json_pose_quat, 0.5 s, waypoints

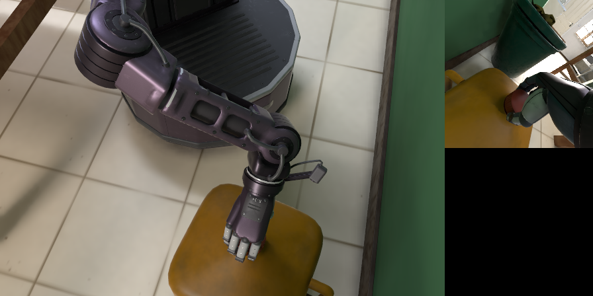R 590 -218 382, 1 -1 -100, 62 -78 1, 45, tips 12 13 104, 18 69 105, 3 73 105, -11 68 102, -23 66 92. Camera 763 -377 1108, -43 24 -87, 50 87 0
{"arm": {"position": [0.590, -0.218, 0.382], "rotation": [0.005, 0.944, 0.330, 0.003], "gripper": 0.045, "thumb": [0.012, 0.013, 0.104], "index": [0.018, 0.069, 0.105], "middle": [0.003, 0.073, 0.105], "ring": [-0.011, 0.068, 0.102], "little": [-0.023, 0.066, 0.092]}}

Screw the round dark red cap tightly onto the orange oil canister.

{"arm": {"position": [0.590, -0.216, 0.381], "rotation": [0.001, 0.941, 0.338, 0.001], "gripper": 0.050, "thumb": [0.012, 0.010, 0.104], "index": [0.018, 0.072, 0.105], "middle": [0.003, 0.076, 0.105], "ring": [-0.012, 0.071, 0.102], "little": [-0.023, 0.069, 0.092]}}
